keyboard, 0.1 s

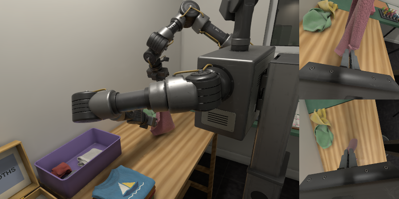R 53 348 1062, 22 93 31, 83 -1 -55, 3. L 2 538 985, 45 58 68, 84 -1 -55, 5. Base. Camera 662, -2 37 93, 100 4 0

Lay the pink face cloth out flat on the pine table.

R> d1 s1 i1 l1 L> d2 f2 w3 i2 l1
